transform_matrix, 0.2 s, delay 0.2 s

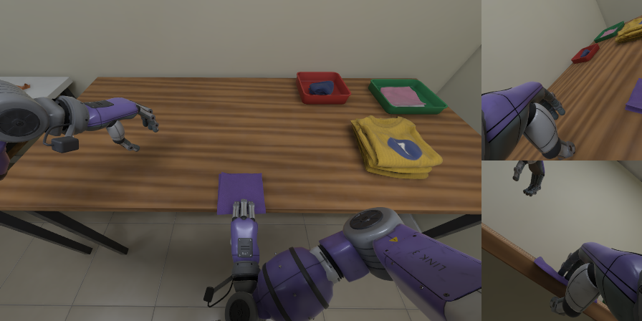R 379 3 -11, 79 0 -62, 62 -1 79, 39, tips 15 23 123, 21 77 125, 4 77 125, -13 75 122. L 503 240 177, 19 -12 -97, -84 49 -23, 49, tips 15 -15 124, 21 -79 125, 3 -80 126, -13 -80 122. Base. Head 0 52. Camera 169 0 505, 62 0 -78, 0 -100 0
right matrix: 0.004 0.615 0.788 0.379 1.000 -0.006 -0.001 0.003 0.005 0.788 -0.615 -0.011; gripper: 0.039; thumb: 0.015 0.023 0.123; index: 0.021 0.077 0.125; middle: 0.004 0.077 0.125; ring: -0.013 0.075 0.122
left matrix: -0.503 -0.842 0.194 0.503 -0.864 0.489 -0.115 0.240 0.002 -0.226 -0.974 0.177; gripper: 0.049; thumb: 0.015 -0.015 0.124; index: 0.021 -0.079 0.125; middle: 0.003 -0.080 0.126; ring: -0.013 -0.080 0.122
base: 0.000 0.000 0.000
head: 0.000 0.902

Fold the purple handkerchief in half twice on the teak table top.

right matrix: 0.003 0.616 0.787 0.379 1.000 -0.006 0.000 0.001 0.005 0.787 -0.616 -0.007; gripper: 0.031; thumb: 0.015 0.025 0.124; index: 0.021 0.071 0.125; middle: 0.004 0.072 0.124; ring: -0.013 0.069 0.122
left matrix: -0.503 -0.842 0.194 0.503 -0.864 0.489 -0.115 0.240 0.002 -0.226 -0.974 0.178; middle: 0.004 -0.079 0.126
head: -0.002 0.902
